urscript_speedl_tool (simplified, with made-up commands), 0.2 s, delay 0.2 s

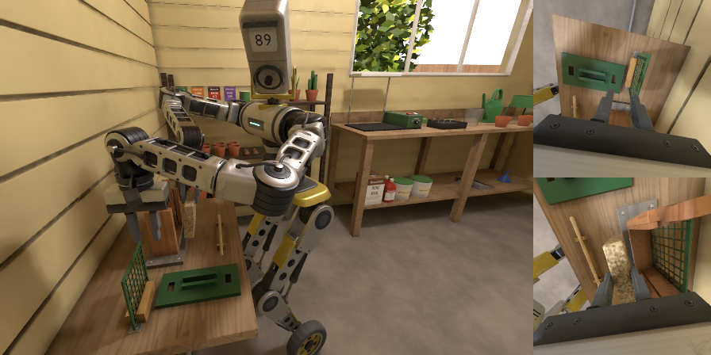R -252 352 701, -11 99 -2, -97 -11 -21, 30. L -269 316 450, -2 100 -1, -98 -2 -18, 30. Base. Camera 514, 0 37 93, 100 1 0

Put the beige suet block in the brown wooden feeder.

right: speedl(in_tool([0.000, 0.000, 0.000, 0.00, 0.00, 0.00]), a=5)
right: rq_move(255)
left: speedl(in_tool([-0.002, 0.037, 0.014, 0.00, 0.00, 0.00]), a=5)
left: rq_move(185)
set_base([0.000, 0.000, 0.00])
